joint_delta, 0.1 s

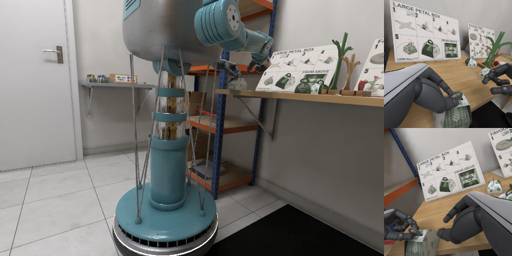R joints -17 13 -11 122 37 -34 40, 387 -83 872, 24 85 -47, 96 -27 0, 7, tips 15 31 125, 16 62 125, 6 44 75. L joints 44 47 -80 109 18 -17 97, 406 30 853, -13 -78 -61, -98 17 0, 2, tips 17 -35 125, 16 -59 126, 7 -44 74. Torso joints 329. Base. Camera -379 -714 785, 56 80 -21, 83 -56 5

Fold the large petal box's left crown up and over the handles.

R501500500499501500500501t500500500i500500500m500500499 L514491492485511503496501t495501500i500500500m500500500 B500500500
